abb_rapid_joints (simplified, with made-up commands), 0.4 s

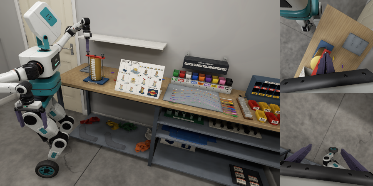R joints 93 137 -87 131 -89 95 -89, 131 -521 37, 0 0 -100, -99 13 0, 128. L joints 144 52 -104 99 -53 113 62, 360 276 310, 0 0 -100, -20 98 0, 3. Torso joints 314. Base. Camera 623 -1436 750, 14 88 -46, 99 -12 7
T_ROB_R: MoveAbsJ [92.8,137.0,-87.2,130.6,-88.5,95.2,-89.1], v10, fine, tool0;
T_ROB_R: g_MoveTo 128.0;
T_ROB_L: MoveAbsJ [143.5,52.4,-103.8,99.2,-52.6,113.1,62.2], v10, fine, tool0;
T_ROB_L: g_MoveTo 2.9;
Set_torso [314.4];
Set_base [0.0,0.0,0.0];

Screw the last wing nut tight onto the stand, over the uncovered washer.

T_ROB_R: MoveAbsJ [92.8,137.0,-87.0,130.6,-88.4,95.3,-89.0], v10, fine, tool0;
T_ROB_L: MoveAbsJ [144.6,52.3,-105.1,99.2,-52.2,112.6,10.2], v20, fine, tool0;
T_ROB_L: g_MoveTo 0.0;
